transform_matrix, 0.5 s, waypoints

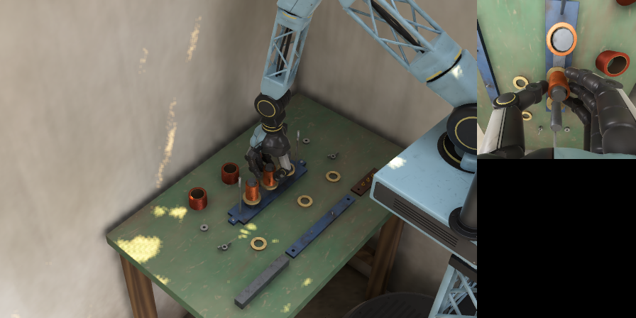R 569 154 899, 0 0 -100, 100 7 0, 35, tips 0 -26 174, 30 23 176, 0 32 178, -30 22 176. Camera -344 1143 2269, 52 -49 -70, -69 -72 -1
matrix: -0.069 0.998 -0.004 0.569 0.998 0.069 0.003 0.154 0.004 -0.004 -1.000 0.899; gripper: 0.035; thumb: 0.000 -0.026 0.174; index: 0.030 0.023 0.176; middle: 0.000 0.032 0.178; ring: -0.030 0.022 0.176

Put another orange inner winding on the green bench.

matrix: -0.069 0.998 -0.005 0.569 0.998 0.069 0.003 0.154 0.004 -0.005 -1.000 0.960; gripper: 0.019; thumb: 0.000 -0.014 0.171; index: 0.030 0.018 0.176; middle: 0.000 0.016 0.176; ring: -0.030 0.018 0.176
